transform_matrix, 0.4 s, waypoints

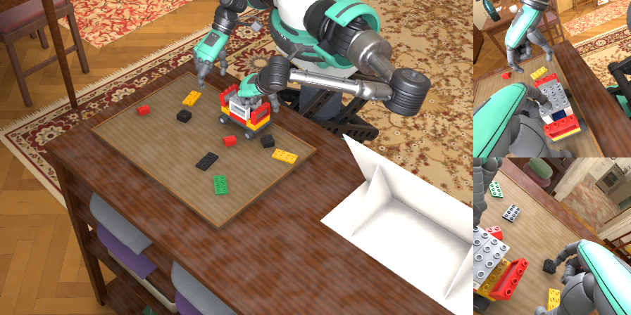R 451 52 940, 1 0 -100, 98 22 0, 45, tips 14 6 121, 15 89 122, 7 43 74, -10 40 66, -21 39 60. L 407 229 953, -30 -5 -95, -25 97 3, 48, tips 15 -4 124, 15 -90 125, 6 -43 75, -10 -40 66, -21 -39 60. Base. Camera 1163 1217 1969, -40 -59 -70, -82 57 -1
right matrix: -0.220 0.975 0.005 0.451 0.975 0.221 -0.002 0.052 -0.003 0.005 -1.000 0.940; gripper: 0.045; thumb: 0.014 0.006 0.121; index: 0.015 0.089 0.122; middle: 0.007 0.043 0.074; ring: -0.010 0.040 0.066; little: -0.021 0.039 0.060
left matrix: -0.920 -0.253 -0.300 0.407 -0.250 0.967 -0.049 0.229 0.302 0.030 -0.953 0.953; gripper: 0.048; thumb: 0.015 -0.004 0.124; index: 0.015 -0.090 0.125; middle: 0.006 -0.043 0.075; ring: -0.010 -0.040 0.066; little: -0.021 -0.039 0.060
base: 0.000 0.000 0.000

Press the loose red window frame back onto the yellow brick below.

right matrix: -0.221 0.975 0.005 0.431 0.975 0.221 0.000 0.097 -0.001 0.005 -1.000 0.952; thumb: 0.015 0.006 0.121
left matrix: -0.920 -0.254 -0.300 0.407 -0.250 0.967 -0.050 0.230 0.302 0.029 -0.953 0.952; thumb: 0.016 -0.003 0.125; little: -0.021 -0.040 0.060
